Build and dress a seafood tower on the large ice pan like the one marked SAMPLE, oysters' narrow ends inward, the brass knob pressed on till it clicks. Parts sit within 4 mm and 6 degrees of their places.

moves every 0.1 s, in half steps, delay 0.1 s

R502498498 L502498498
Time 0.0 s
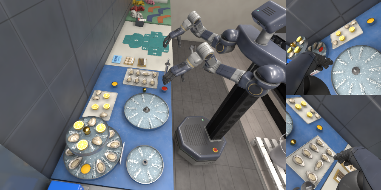C547 R572643515500600500400500493096t515488623i521606624m504606625r487607622l472604602e637634570 L561646419500600500600500507096t515512623i521394624m504394625r487393622l472396602e631642457

R502494498 L502496498
R504486498e500488500 L502486498e500488500
R504474498e500476500 L504474498e500474500
R504462498e498466500 L504462498e500466500
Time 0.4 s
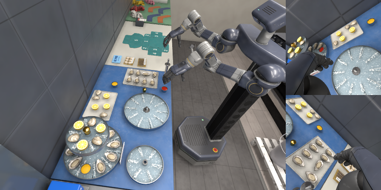C547 R572641515500600500400500493096t515488623i521606624m504606625r487607622l472604602e637633570 L561644419500600500600500507096t515512623i521394624m504394625r487393622l472396602e631641457

R502452498e496458498 L504454498e496458498
R502450498e496456498 L502452498e496456498
R502456498e498460500 L502458498e498460498
R502460498e500462500 L502460498e500460500
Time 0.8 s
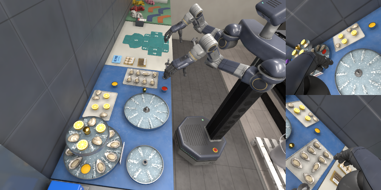C547 R572631516500600500400500493096t515488623i521606624m504606625r487607622l472604602e637624570 L561634419500600500600500507096t515512623i521394624m504394625r487393622l472396602e630632457

R502460498e500462500 L504460498e500460500
R504460498e500462500 L504460498e500462500
R504462498e500464500 L502462496e500464498
R502458498e498460500 L502458496e498460498
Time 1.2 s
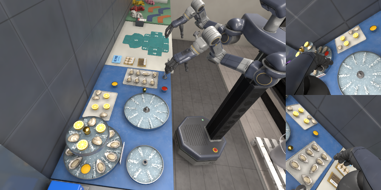C547 R572622516500600500400500493096t515488623i521606624m504606625r487607622l472604602e637615570 L561625419500600500600500507096t515512623i521394624m504394625r487393622l472396602e631623457

R502460496e498460500 L504460498e500460500
R504460496e498464500 L504462498e500464500
R504462498e500464500 L502464498e500464500
R502464498e500464500 L502464498e500464500
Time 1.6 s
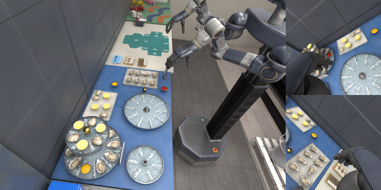C547 R572615515500600500400500493096t515488623i521606624m504606625r487607622l472604602e637606570 L561617419500600500600500507096t515512623i521394624m504394625r487393622l472396602e630614457

R502464498e500466500 L502464498e500464500
R502460498e498464500 L504462498e500464498
R504460498e500464500 L504462498e500464500
R504468498e502470500 L504470498e502468500
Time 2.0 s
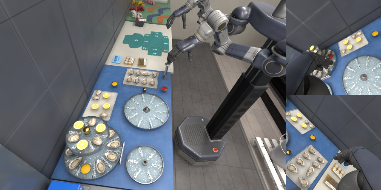C547 R571606516500600500400500493096t515488623i521606624m504606625r487607622l472604602e637598570 L561609419500600500600500507096t515512623i521394624m504394625r487393622l472396602e631606457

R504480498e502480500 L502482498e502478500
Re502492500 L502492498
hold
hold
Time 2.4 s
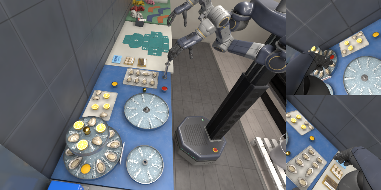C547 R572602515500600500400500493096t515488623i521606624m504606625r487607622l472604602e637593570 L561605419500600500600500507096t515512623i521394624m504394625r487393622l472396602e631601457

R502498498
hold
hold
L502498494
L499500488500502502500e490506492
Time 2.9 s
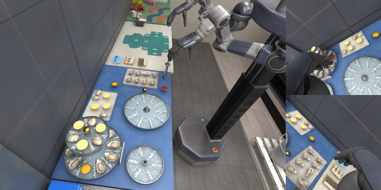C547 R572602516500600500400500493096t515488623i521606624m504606625r487607622l472604602e637593570 L561605419500600500600500507096t515512623i521394624m504394625r487393622l472396602e631601457

L497504480e483516485
L495506470498504504500e479520479
L492506462496506506500e475524473
L492508456496506506500e470526467
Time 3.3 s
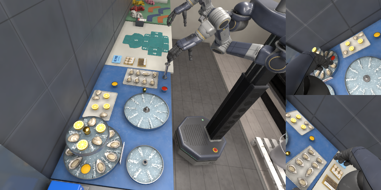C547 R572602516500600500400500493096t515488623i521606624m504606625r487607622l472604602e637593570 L560606415499600499600501505096t515512623i521394624m504394625r487393622l472396602e628604454

L492510448496508508500e466530458
L491510440494510510500e466536452
L495512432490512510500e465540444
L496514426488514511500e467544436
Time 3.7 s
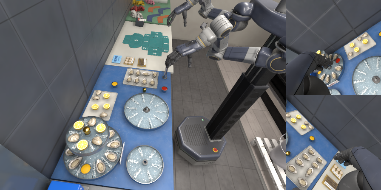C547 R572602516500600500400500493096t515488623i521606624m504606625r487607622l472604602e637593570 L557608404492600496600508499096t515512623i521394624m504394625r487393622l472396602e621611445

L502516420488516511500e471548427
L508518416484518511500e476550419
L514520415482520511500e482554415
L522520415480522511500e492554410
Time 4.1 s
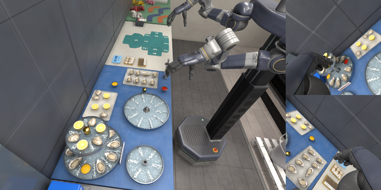C547 R571602516500600500400500493096t515488623i521606624m504606625r487607622l472604602e637593570 L556611389484598488598514487096t515512623i521394624m504394625r487393622l472396602e615621429

L530520414479522511500e502554408
L536518418479522511500e512552407
L541516426478524509500e518550409
L543512434478522509500e526544411
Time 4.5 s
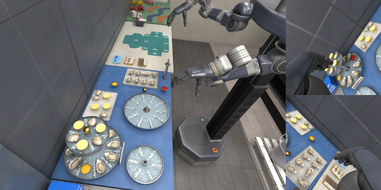C547 R571602516500600500400500493096t515488623i521606624m504606625r487607622l472604602e637593570 L560616370473593476593518468096t515512623i521394624m504394625r487393622l472396602e615633409

L543508444482516507500e532540414
L540506452488512505500e536532418
L536508460494506500500e540528424
L532512464500500496500e543524430
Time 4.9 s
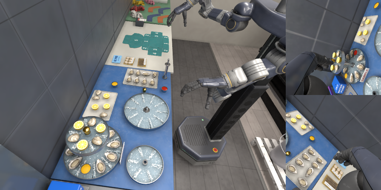C547 R572602515500600500400500493096t515488623i521606624m504606625r487607622l472604602e637593570 L570618355463587466585517451096t515512623i521394624m504394625r487393622l472396602e621642390

L531520469504496492500e547520434
L531528473508494490500e549520442
L531534475509492488500e552518449
L533540478513492485500e554516455
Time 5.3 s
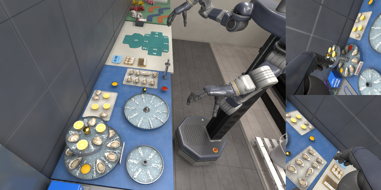C547 R572602515500600500400500493096t515488623i521606624m504606625r487607622l472604602e637593570 L577623348469589467587513453096t515512623i521394624m504394625r487393622l472396602e632647375

L535542482515492485500e556516463
L535542486515490485500e555514471
L534542492517490487500e551512478
L534542496517492487500e549512482
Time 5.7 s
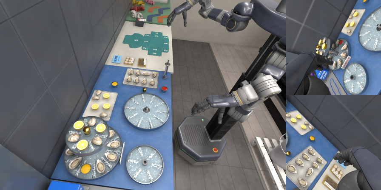C547 R572602515500600500400500493096t515488623i521606624m504606625r487607622l472604602e637593570 L584632344482595475591507460096t515512623i521394624m504394625r487393622l472396602e644651366

L532538498517492487500e545510486
L530534501518492489500e540508490
L528530503516492489500e536508494
L526526503514494491500e530506497
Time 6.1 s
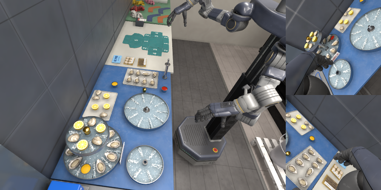C547 R572602515500600500400500493096t515488623i521606624m504606625r487607622l472604602e637593570 L591640344491599486594504466096t515512623i521394624m504394625r487393622l472396602e655653363

L522522503512496493500e526504499
L518518505512496493500e522504499
L514514503510496496500e516502499
L510510502506496498500e510502502
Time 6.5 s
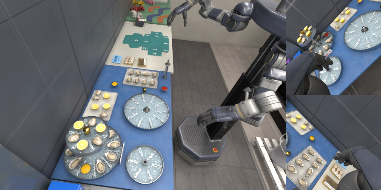C547 R572602515500600500400500493096t515488623i521606624m504606625r487607622l472604602e637593570 L596647346498600497596501471096t515512623i521394624m504394625r487393622l472396602e661654363

L506504502e506500500
L504500502
hold
hold
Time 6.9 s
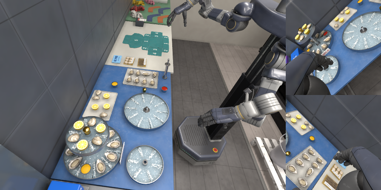C547 R572602515500600500400500493096t515488623i521606624m504606625r487607622l472604602e637593570 L598648346500600500596500473096t515512623i521394624m504394625r487393622l472396602e663655363

hold
hold
hold
L504498500
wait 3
B505501498
B514503493
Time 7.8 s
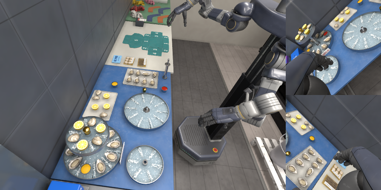C547 R572602515500600500400500493096t515488623i521606624m504606625r487607622l472604602e637593570 L598648346500600500596500473096t515512623i521394624m504394625r487393622l472396602e663655363

B525506487
B535509483
B544510479
B549511476
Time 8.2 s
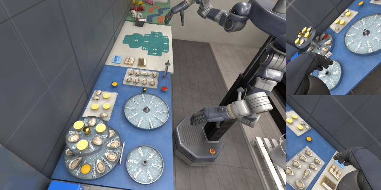C547 R567602517500600500400500496096t515488623i521606624m504606625r487607622l472604602e631593569 L589647347499600500595501470096t515512623i521394624m504394625r487393622l472396602e650655361

L498502498 B551511475
B551511475
L508496501500500500500 B550511476
B546510477
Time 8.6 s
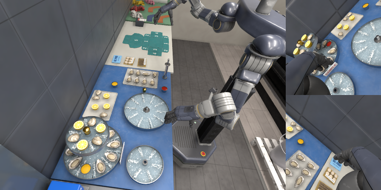C547 R546602519501600500400501504096t515488623i521606624m504606625r487607622l472604602e618593567 L554648348500600500593500462096t515512623i521394624m504394625r487393622l472396602e621655358

B539509480
B531507485
B521505490
B511502495
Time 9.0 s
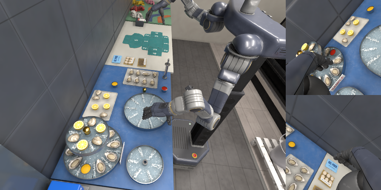C547 R533602523501600500401501510096t515488623i521606624m504606625r487607622l472604602e608593566 L530648351500600500590500457096t515512623i521394624m504394625r487393622l472396602e598655357

L509496502
hold
hold
hold
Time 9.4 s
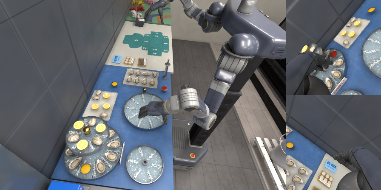C547 R532602523500600500401500511096t515488623i521606624m504606625r487607622l472604602e607593566 L527648352500600500590500456096t515512623i521394624m504394625r487393622l472396602e594655357

hold
hold
hold
hold
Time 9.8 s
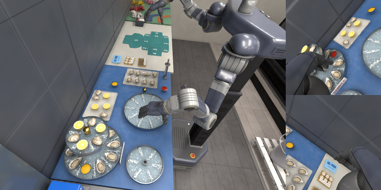C547 R532602524500600500401500511096t515488623i521606624m504606625r487607622l472604602e606593566 L527648352500600500590500456096t515512623i521394624m504394625r487393622l472396602e594655357

hold
hold
hold
Ri501500500r500489501l500498501
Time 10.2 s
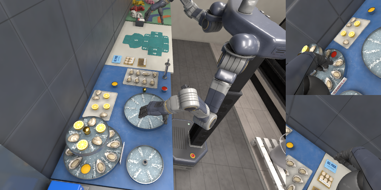C547 R532602524500600500401500511096t515488623i521606624m504606625r487607622l472604602e607593566 L528648352500600500590500456096t515512623i521394624m504394625r487393622l472396602e594655357

Ri502500500m501500500r500458494l502476507
Ri502500500m502500500r502437467l506446496
Rm502500500r503452448l507440467
Rl504464455
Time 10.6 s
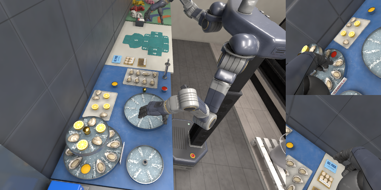C547 R532602524500600500401500511096t515488623i523605624m505606625r488560612l475574609e606593566 L527648352500600500590500456096t515512623i521394624m504394625r487393622l472396602e594655357

Rl501491466
Rl500501486
Rr500500495
R502506500500496500500l501501497
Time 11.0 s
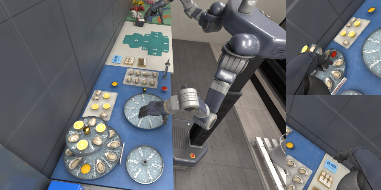C547 R532602524500600500401500511096t515488623i523606624m506606625r490540570l478538562e607593566 L527648352500600500590500456096t515512623i521394624m504394625r487393622l472396602e594655357

R501516498500492500500t500501500i500498500m500499500
R500536498500484500500t500509501i500488501m500491500
R498558499500474500500t500512501i500485501m500488500
R496578499500464500500t500514501i501487500m500488500
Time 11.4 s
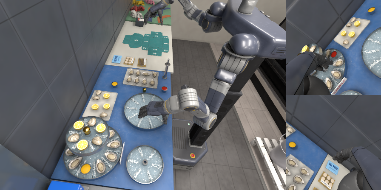C547 R532607523500600500400500504096t515490623i523600625m506603625r490540566l479539559e608598566 L527648352500600500590500456096t515512623i521394624m504394625r487393622l472396602e594655357

R496592499500456500500t500510500i501488500m500488500e529576485
R496600499500454502500t500506500i500495500m500488500e532574480
R493602497500454502500t500505500i500496500m500495500e527572475
R493602496500454500500m500496500e518564473
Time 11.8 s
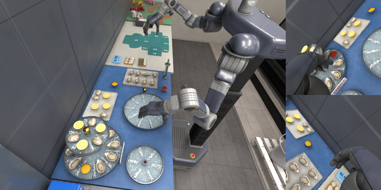C547 R530627523501600500404501473065t515505624i524584625m506586625r490540566l479539559e614614562 L527648352500600500590500456096t515512623i521394624m504394625r487393622l472396602e594655357

R495600495500454500500t500504500e513554474
R495600497500452502500t500506500i500497500m500496500e507546476
R493600497500452502500t501520498i499489499m500490498r500501498l500500498e499538478
R493600497500454502500t500506500i500497500m500497500r500501500l500499500e489530480
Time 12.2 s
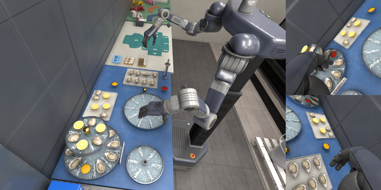C547 R528650522501600500420500440056t515511624i524582625m506582625r490540566l479539559e617627557 L527648352500600500590500456096t515512623i521394624m504394625r487393622l472396602e594655357

R494600499500454502500t500495500i500504500m500503500r500500501l500500501
R495600497500454500500
R495600497500454500500
R493600497500454502500
